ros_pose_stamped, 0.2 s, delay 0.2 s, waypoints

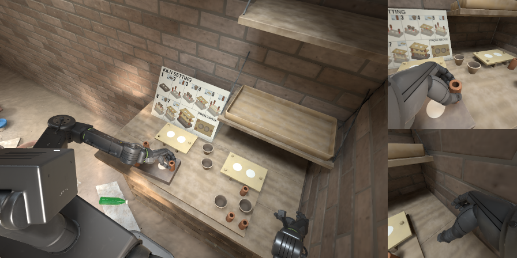R 469 -499 166, 56 32 -76, 50 -86 0, 70, tips 13 -2 104, 18 81 106, 3 81 105, -10 81 102, -23 79 90. L 458 2 101, 2 -65 -76, -100 -2 -1, 25, tips 13 -21 105, 17 -58 105, 3 -58 105, -10 -53 102, -23 -55 92. Base. Camera 98 -270 897, 58 28 -77, 49 -87 5
right_pose: {position: {x: 0.4687, y: -0.4987, z: 0.1660}, orientation: {x: -0.907, y: -0.245, z: -0.331, w: 0.089}}
right_gripper: {position: 0.0702}
right_thumb: {thumb_x: 0.0126, thumb_y: -0.0022, thumb_z: 0.1045}
right_index: {index_x: 0.0176, index_y: 0.0806, index_z: 0.1056}
right_middle: {middle_x: 0.0034, middle_y: 0.0806, middle_z: 0.1052}
right_ring: {ring_x: -0.0104, ring_y: 0.0815, ring_z: 0.1022}
right_little: {little_x: -0.0230, little_y: 0.0787, little_z: 0.0903}
left_pose: {position: {x: 0.4581, y: 0.0023, z: 0.1014}, orientation: {x: 0.669, y: -0.657, z: 0.252, w: 0.239}}
left_gripper: {position: 0.0248}
left_thumb: {thumb_x: 0.0127, thumb_y: -0.0208, thumb_z: 0.1045}
left_index: {index_x: 0.0175, index_y: -0.0583, index_z: 0.1055}
left_middle: {middle_x: 0.0029, middle_y: -0.0580, middle_z: 0.1055}
left_ring: {ring_x: -0.0105, ring_y: -0.0528, ring_z: 0.1022}
left_little: {little_x: -0.0234, little_y: -0.0549, little_z: 0.0919}
base: {forward: 0.0000, left: 0.0000, turn_left: 0.000}

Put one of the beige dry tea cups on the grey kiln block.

right_gripper: {position: 0.0698}
right_thumb: {thumb_x: 0.0127, thumb_y: -0.0019, thumb_z: 0.1040}
right_index: {index_x: 0.0176, index_y: 0.0809, index_z: 0.1049}
right_middle: {middle_x: 0.0034, middle_y: 0.0805, middle_z: 0.1052}
right_ring: {ring_x: -0.0105, ring_y: 0.0820, ring_z: 0.1023}
right_little: {little_x: -0.0237, little_y: 0.0814, little_z: 0.0892}
left_pose: {position: {x: 0.4717, y: -0.0015, z: 0.1314}, orientation: {x: 0.669, y: -0.657, z: 0.252, w: 0.239}}
left_gripper: {position: 0.0324}
left_thumb: {thumb_x: 0.0126, thumb_y: -0.0153, thumb_z: 0.1046}
left_index: {index_x: 0.0175, index_y: -0.0629, index_z: 0.1055}
left_middle: {middle_x: 0.0029, middle_y: -0.0625, middle_z: 0.1054}
left_ring: {ring_x: -0.0105, ring_y: -0.0631, ring_z: 0.1022}
left_little: {little_x: -0.0234, little_y: -0.0647, little_z: 0.0919}
base: {forward: 0.0000, left: -0.0001, turn_left: 0.000}
